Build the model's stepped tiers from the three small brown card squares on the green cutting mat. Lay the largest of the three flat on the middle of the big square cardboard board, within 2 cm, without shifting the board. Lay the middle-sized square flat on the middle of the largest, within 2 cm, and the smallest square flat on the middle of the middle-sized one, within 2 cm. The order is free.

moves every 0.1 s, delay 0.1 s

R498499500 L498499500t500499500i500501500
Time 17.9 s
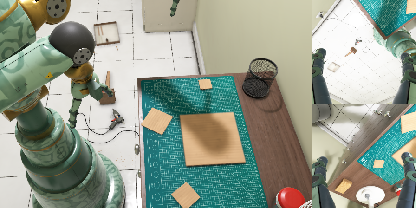C555 R469624336500600500567500575083t500451596i500549597e414592305 L519623417500600500433500425083t500550596i500451597e474591460

L494504496498499498500t500495500i500505500
L488513489496498495500
L482523480494497493500t500495500i500505500
L477530473493496491500t500496500i500504500
L474535469493496490500t500496500i500504500
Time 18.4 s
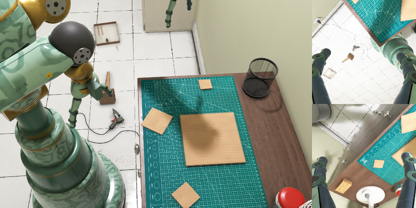C555 R469624336500600500567500575083t500451596i500549597e414592306 L515630411508600494436500423076t500544597i500457597e474596463

L473537467493496490500i500503500
L474538467493496491500t500496501i500509501
L475538468493496491500t500484501i500526499
L479535471493496491500t500495501i500509501e517521488
L483530476494496492500t500504499i500492499e514498484
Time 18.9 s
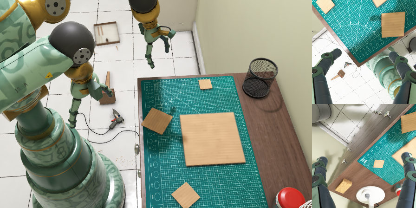C555 R469624336500600500567500575083t500451596i500549597e414592306 L502650393526595482442501419047t500532598i500474598e477605463

L485528478495496492500e514474476
L485531476495496491500e520464458
L485538472494496491500e527472440
L488540472494497491500e529494437
L492537475494497491500e526516446
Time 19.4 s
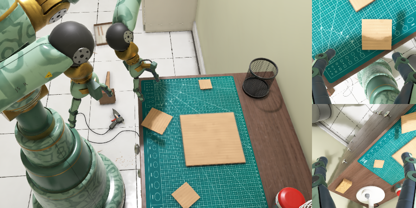C555 R468624336500600500567500575083t500451596i500549597e414592306 L495668379542587475447501415068t500539597i500461597e487596445

L498529483494496491500e519523461
L502521490494496492500
L502512495496497494500
hold
hold
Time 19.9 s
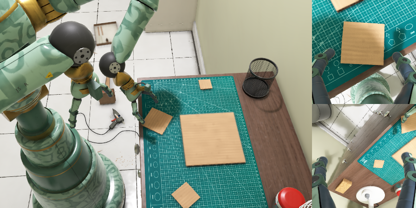C555 R469624336500600500567500575083t500451596i500549597e414592306 L495680372554579470452500412068t500539597i500461597e496604426

hold
hold
L499500500
L498499500
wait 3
L504506499
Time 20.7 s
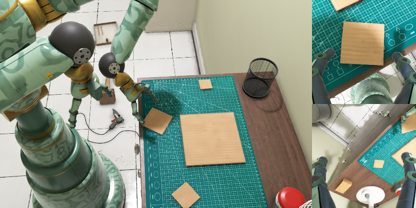C555 R469624336500600500567500575083t500450596i500549597e414592306 L495679372554579471452500412068t500539597i500461597e496605426

L509513497e502503489
L510515495e503500485
L507512495e502501485
L504508497
L502505499
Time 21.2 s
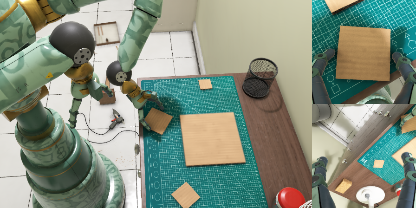C555 R469624336500600500567500575083t500450596i500549597e414592306 L500686370554579471452500412068t500539597i500461597e497606421

hold
hold
L499499500
hold
Lt500495500i500505500
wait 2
Lt500502500i500505500
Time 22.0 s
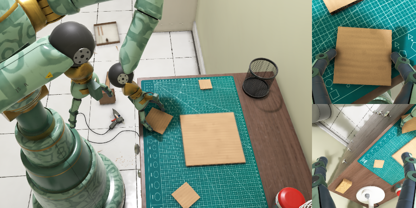C555 R469624336500600500567500575083t500450596i500549597e414592306 L501687370554579471452500412062t500536597i500464597e497606420

Li500505500
Li500505500
Li500505500
Li500505500
Lt500496500
Lt500490500i500511500
Li500512499
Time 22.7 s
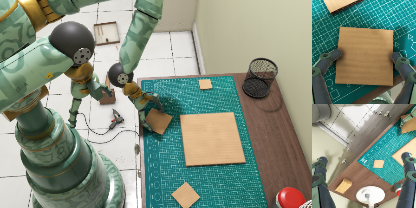C555 R469624336500600500567500575083t500450596i500549597e414592306 L501687370554579471452500412057t500537597i500469597e497606420

L498497500t500491500i500511499
L499493500
L499490500
L498488500
L498487500
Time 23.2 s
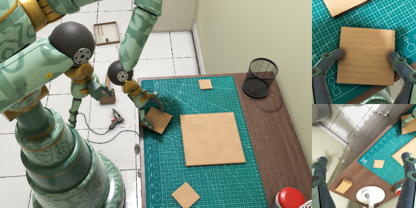C555 R469624336500600500567500575083t500450596i500549597e414592306 L501684370554579471452500412054t500535596i500470597e496605421

L499487500
L499491500
hold
hold
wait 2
L508497497500496500500
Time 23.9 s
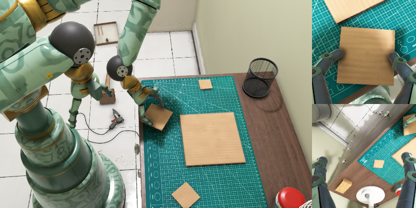C555 R469624336500600500567500575083t500451596i500549597e414592306 L501680370554579471452500412054t500535596i500470597e495601423

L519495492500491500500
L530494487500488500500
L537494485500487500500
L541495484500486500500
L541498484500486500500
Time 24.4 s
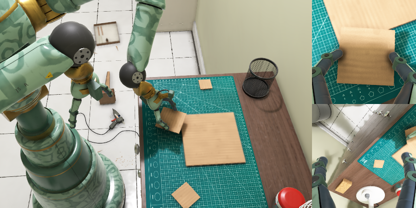C555 R469624336500600500567500575083t500450596i500549597e414592306 L513678365558579480467500406054t500535596i500470597e495599418

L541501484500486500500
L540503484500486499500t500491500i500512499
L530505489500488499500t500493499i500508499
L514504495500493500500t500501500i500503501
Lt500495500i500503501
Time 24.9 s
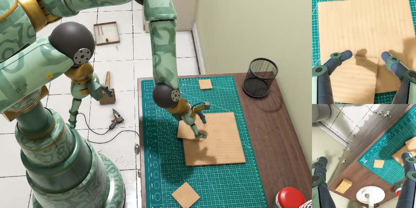C555 R469624336500600500567500575083t500450596i500549597e414592306 L534679357561579495491500400031t500525596i500483596e495603405

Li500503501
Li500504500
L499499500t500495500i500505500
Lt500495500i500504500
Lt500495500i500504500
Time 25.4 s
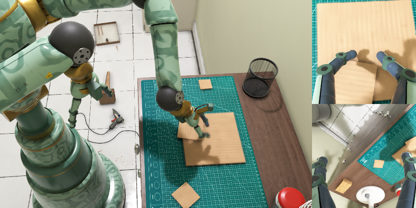C555 R469624336500600500567500575083t500450596i500549597e414592306 L535680357561579496493500400021t500519596i500487596e495603404

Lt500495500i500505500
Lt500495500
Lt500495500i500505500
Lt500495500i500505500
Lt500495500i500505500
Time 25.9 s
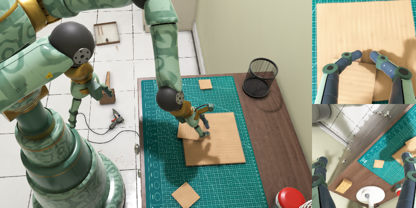C555 R469624336500600500567500575083t500450596i500549597e414592306 L535680357561579496493500400007t500511596i500493597e495603404

Lt500495500i500504500
L497498505500502500500t500510500i500486500
L493497514500506499500t500523500i500473500
L488495525499510497500t500533500i500464500
L484493533499513496500i500472499
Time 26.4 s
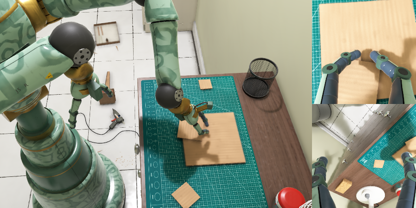C555 R469624336500600500567500575083t500450596i500549597e414592306 L534679359561579494489500401020t500517597i500487597e496602407

L482493538499515496500
L481493539499516497500
L481493539499516497500
L481492539499516496500
L481493537499515496500
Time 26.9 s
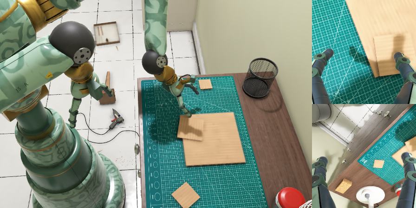C555 R469624336500600500567500575083t500450596i500549597e414592306 L526676378562574475463500407071t500541597i500459597e493601435

L482494529499512497500
L484495523499511498500
L486495523499510499500e479491522
L487495523499508499500e477495523
L487496521499507499500e477502523
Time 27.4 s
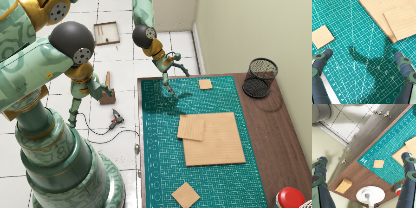C555 R469624336500600500567500575083t500450596i500549597e414592305 L517673393558571459442500418072t500542597i500459597e480604459

L487496519500507500500e477504521
L487497514501504501500e482501516
L487498506503500503500e493498505
L491499493504496505500e506503497
L497501481505492506500
